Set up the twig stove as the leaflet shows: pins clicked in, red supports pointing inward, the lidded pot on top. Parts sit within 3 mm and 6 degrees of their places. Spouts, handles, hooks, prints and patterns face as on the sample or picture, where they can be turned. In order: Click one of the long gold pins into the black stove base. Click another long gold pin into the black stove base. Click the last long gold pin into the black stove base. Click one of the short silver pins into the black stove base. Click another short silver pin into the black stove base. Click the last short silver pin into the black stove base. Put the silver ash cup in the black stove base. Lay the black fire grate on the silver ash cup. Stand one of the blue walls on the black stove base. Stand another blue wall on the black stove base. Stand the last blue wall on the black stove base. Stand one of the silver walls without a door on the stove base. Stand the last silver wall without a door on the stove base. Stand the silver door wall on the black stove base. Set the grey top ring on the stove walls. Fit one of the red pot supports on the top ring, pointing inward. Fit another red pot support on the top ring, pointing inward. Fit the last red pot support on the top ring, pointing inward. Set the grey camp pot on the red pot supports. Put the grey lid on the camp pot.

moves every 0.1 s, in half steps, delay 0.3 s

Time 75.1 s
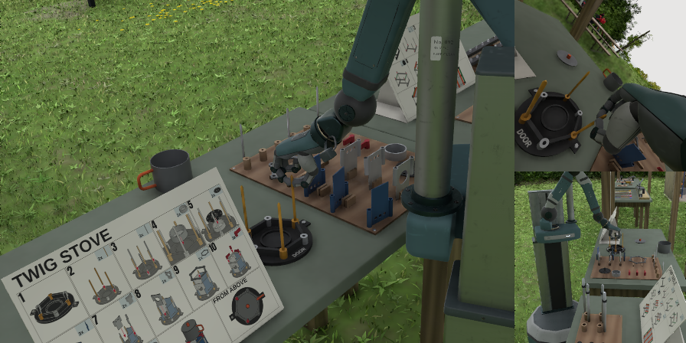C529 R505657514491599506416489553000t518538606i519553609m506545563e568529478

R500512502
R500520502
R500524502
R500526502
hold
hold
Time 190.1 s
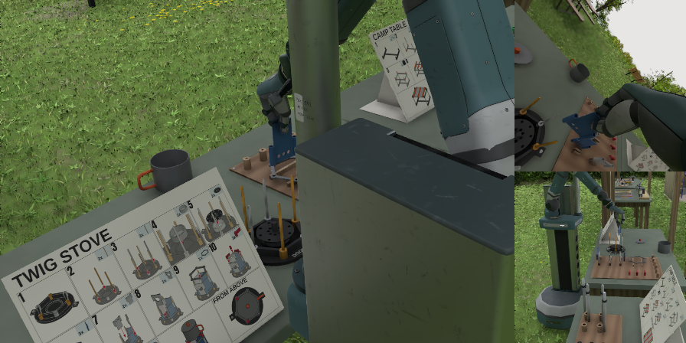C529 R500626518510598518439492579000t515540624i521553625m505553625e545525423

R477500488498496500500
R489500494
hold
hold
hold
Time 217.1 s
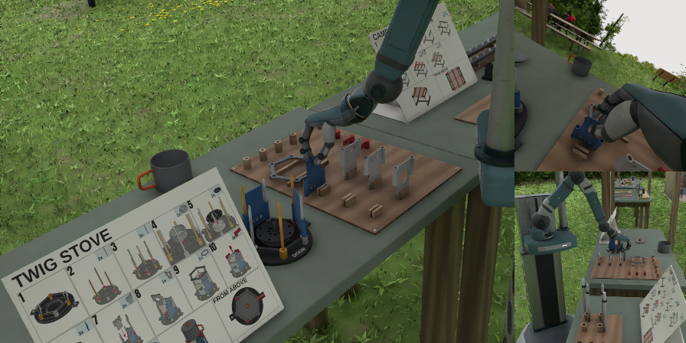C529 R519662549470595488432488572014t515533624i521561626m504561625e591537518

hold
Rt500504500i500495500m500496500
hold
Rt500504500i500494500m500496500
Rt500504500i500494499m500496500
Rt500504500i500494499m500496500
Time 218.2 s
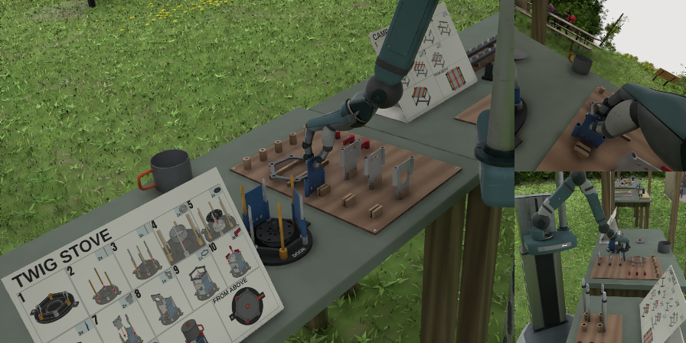C529 R519663549470595488432488572000t515538625i522553626m504554625e590539519

R502496500t501510497
R502490500m500497499
R500474500i499494498
R498454502
R490438510
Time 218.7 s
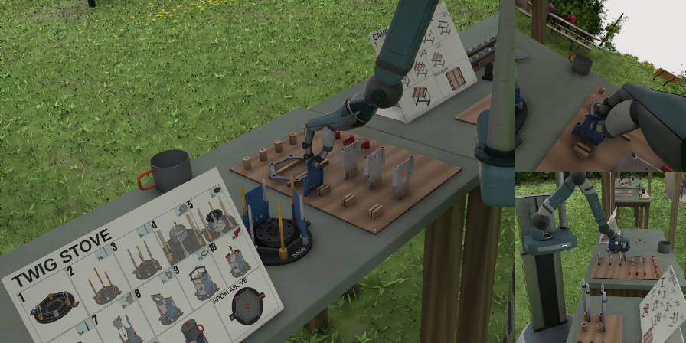C529 R519663549470595488432488572000t515540624i522552625m504554625e591538518

R474426523500502500500
R456422539
R446424549500502500500
R439430554500504500500
R437434556
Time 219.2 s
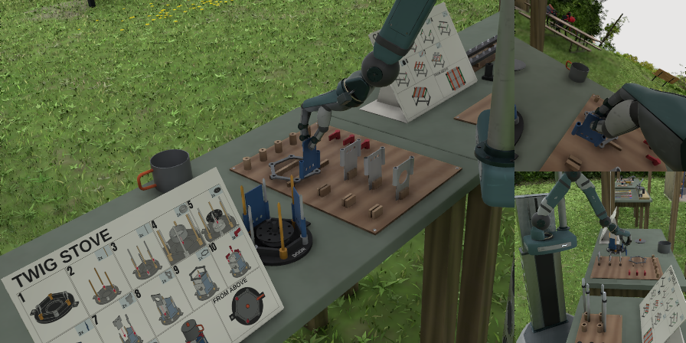C529 R516650551470595489432487573000t515540624i521552625m504554625e597532515

R441440554500504500500
R449448546
R462462535
R477476520
R492488510
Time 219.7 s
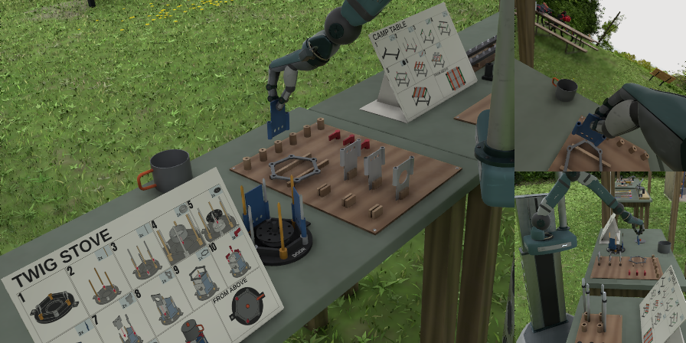C529 R500631565470595489434488575000t515540624i521552625m504554625e598532517

R499496504
R500500502500500502500
hold
hold
R501498506500502500500
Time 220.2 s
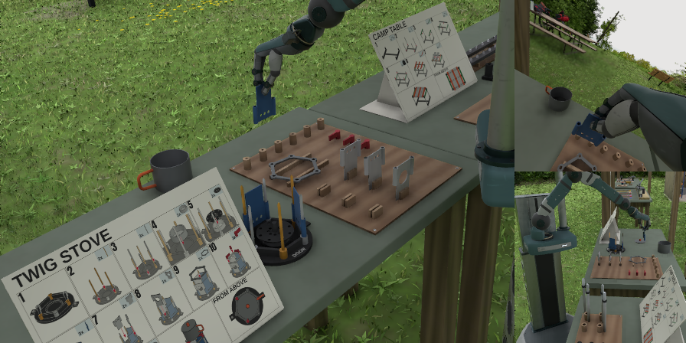C529 R494625570470595490435488575000t515540624i521552625m504554625e596534519

R499500514
R494500532500504498500t500508497
R489500551500506498500
R484498570500508498500
R485500584499508496500
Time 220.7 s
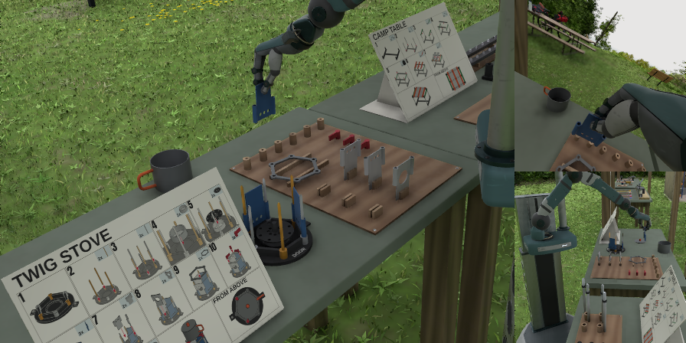C529 R494625572470595490436487576000t515540624i521552625m504554625e596534519

R484500588499508496500
R486498588499508496500
R487498576500508498500
R490500559500506500500
R494500536500504500500
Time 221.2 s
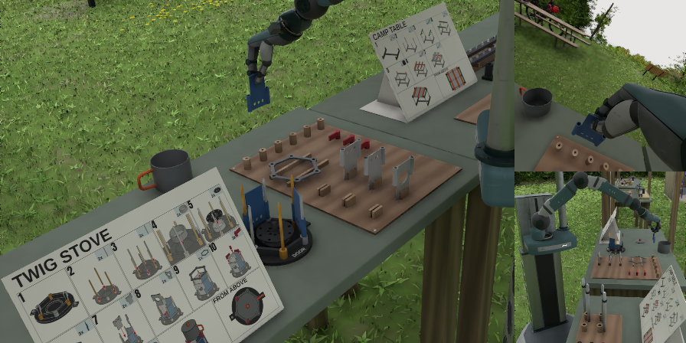C529 R489625591472596491441491580000t515540624i521552625m504554625e590544528

R500498520
hold
R500498502
hold
hold
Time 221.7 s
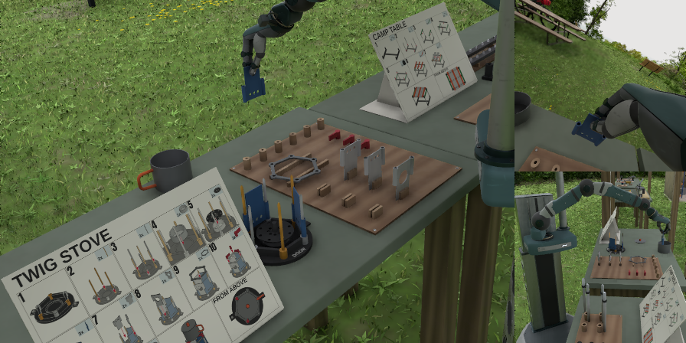C529 R487625604474596491444492583000t515540624i521552625m504554625e587553535

hold
B498500499
B493500496
B488500493
B483500490
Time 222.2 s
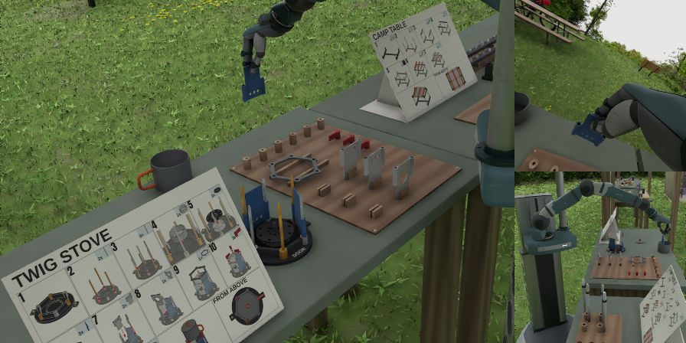C529 R487625605473596491444492583000t515540624i521552625m504554625e587553535

B479500488
B475500485
B470501482
B465501479
R502498500 B461501479
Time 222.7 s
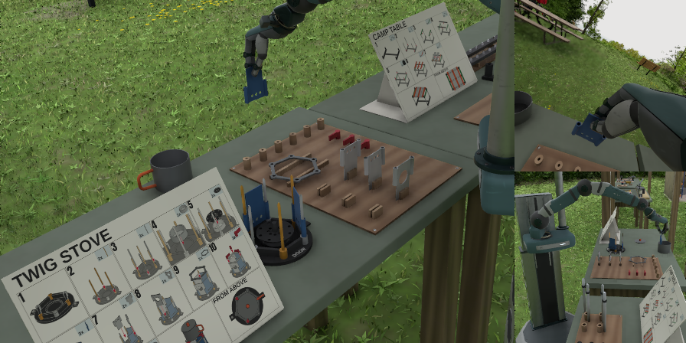C529 R488625601473596492447492584000t515540624i521552625m504554625e586553529

B458501477
B454501475
R502500502 B450501473
B446502470
B443502468
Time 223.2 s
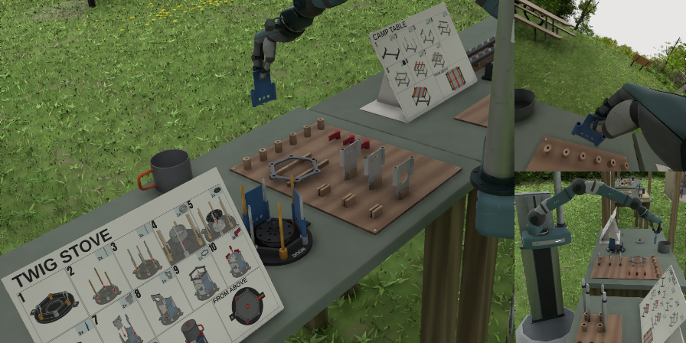C529 R493625593473596495454492588000t515540624i521552625m504554625e585553515

B440502468
B438502467
B435502465
B433502464
B430503462
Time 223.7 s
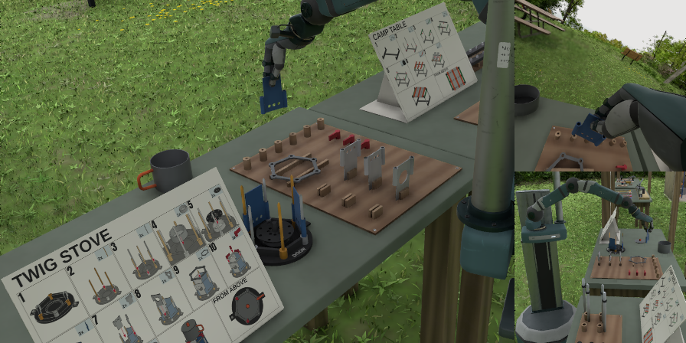C529 R499625581472596498465492593000t515540624i521552625m504554625e581553492

B429503461
B428503461
B427503461
B426503460
B426503461
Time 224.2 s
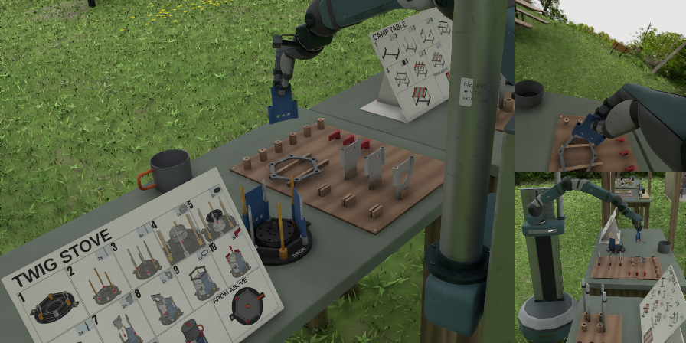C529 R504625564472596502479492597000t515540624i521552625m504554625e572553465

B426503460
B426503460
B426503460
B427503461
B428503461
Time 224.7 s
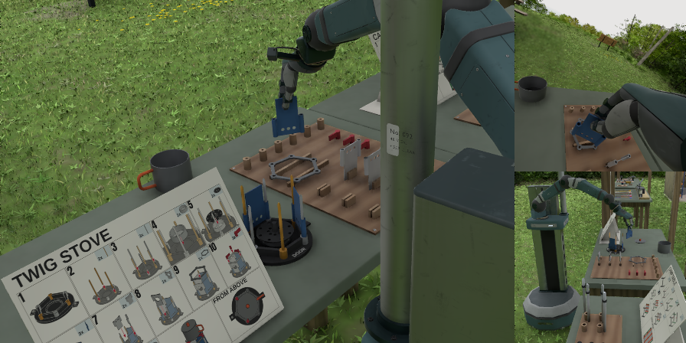C529 R506625546473596506495492600000t515540624i521552625m504554625e557553437

B430503462
B431503464
B433502465
B436502466
B439502466
